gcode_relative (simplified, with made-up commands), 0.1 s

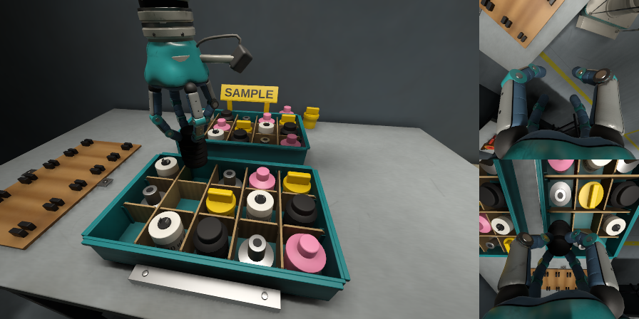R 435 -61 143, 2 -2 -100, -22 97 -2, 28, tips 0 -21 122, 21 0 123, 0 21 123, -21 0 123. L 391 365 198, 1 0 -100, -50 -87 0, 56, tips 0 35 123, 35 0 123, 0 -34 123, -35 0 123. Base. Head -23 37. Camera 156 -34 282, 74 -31 -60, -39 -92 0

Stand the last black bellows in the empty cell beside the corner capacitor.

T1 G91 G1 X-0.2 Y-0.2 Z-6.3 A0.0 B0.0 C0.0 S13.5
T2 G91 G1 X0.0 Y0.0 Z0.0 A0.0 B0.0 C0.0 S55.8
